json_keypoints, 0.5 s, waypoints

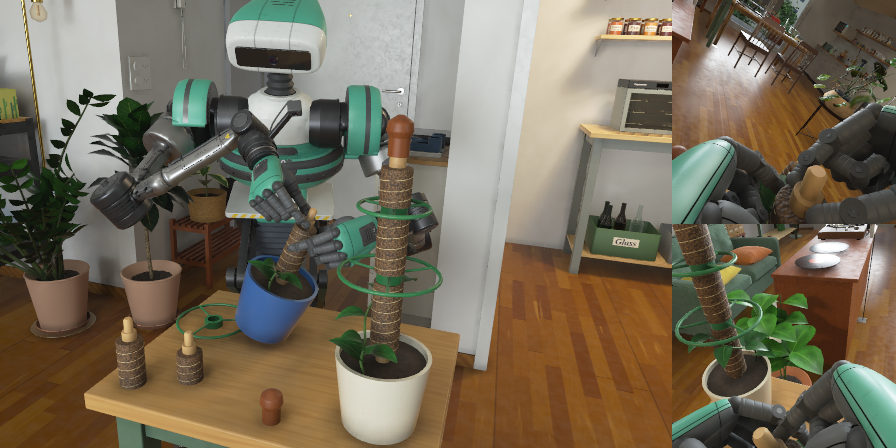R 515 73 246, 15 64 -75, 97 -24 -1, 9, tips 17 27 125, 16 58 126, 6 45 62, -10 43 56, -22 42 51. L 510 68 205, -31 -90 -31, -94 33 0, 36, tips 15 -12 124, 15 -82 125, 6 -44 75, -10 -40 66, -21 -39 60. Base. Camera 1390 81 516, -95 5 -30, 4 100 4
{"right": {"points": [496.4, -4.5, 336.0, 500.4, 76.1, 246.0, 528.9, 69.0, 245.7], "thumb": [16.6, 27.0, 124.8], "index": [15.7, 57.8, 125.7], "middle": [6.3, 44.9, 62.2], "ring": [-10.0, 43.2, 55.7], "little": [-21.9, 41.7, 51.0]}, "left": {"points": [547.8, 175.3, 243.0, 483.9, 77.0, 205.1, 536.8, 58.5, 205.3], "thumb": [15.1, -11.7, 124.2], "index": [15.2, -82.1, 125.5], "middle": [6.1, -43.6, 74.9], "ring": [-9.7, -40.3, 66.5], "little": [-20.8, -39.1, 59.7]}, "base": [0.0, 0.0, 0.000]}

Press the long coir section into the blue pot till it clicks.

{"right": {"points": [497.0, -2.6, 337.1, 504.7, 76.1, 246.3, 524.1, 71.3, 246.0], "thumb": [17.1, 44.3, 119.8], "index": [18.7, 40.1, 118.8], "middle": [6.2, 45.0, 62.3], "ring": [-10.1, 43.5, 55.5], "little": [-21.5, 41.7, 51.0]}, "left": {"points": [547.8, 175.3, 243.0, 487.8, 75.6, 205.1, 532.8, 59.9, 205.3], "thumb": [15.1, -17.7, 124.2], "index": [15.3, -77.1, 125.5], "middle": [6.1, -43.7, 74.3], "ring": [-9.7, -40.5, 65.9], "little": [-21.0, -39.3, 59.9]}, "base": [-0.1, -0.2, -0.001]}
